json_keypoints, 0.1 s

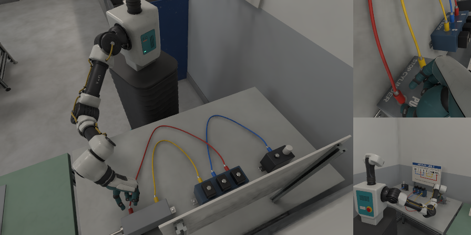R 556 -522 943, 49 -40 -77, 35 90 -25, 16, tips 14 25 124, 15 69 125, 7 44 68, -10 42 59, -22 40 54. Base. Camera 823 -509 1700, -45 40 -80, 70 72 -3
{"arm": {"points": [496.5, -473.7, 1035.4, 549.3, -538.2, 947.3, 562.0, -505.5, 938.4], "thumb": [14.1, 25.2, 124.0], "index": [14.7, 69.2, 125.3], "middle": [6.7, 43.6, 67.6], "ring": [-9.8, 41.8, 59.4], "little": [-21.9, 40.2, 53.9]}, "base": [0.0, 0.0, 0.000]}

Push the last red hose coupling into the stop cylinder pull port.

{"arm": {"points": [473.7, -471.4, 1073.4, 525.9, -535.6, 984.6, 537.5, -502.5, 975.0], "thumb": [14.3, 24.9, 124.0], "index": [15.0, 68.6, 125.1], "middle": [5.7, 44.6, 71.6], "ring": [-9.8, 41.0, 61.1], "little": [-20.9, 38.2, 56.9]}, "base": [0.0, -0.1, 0.000]}
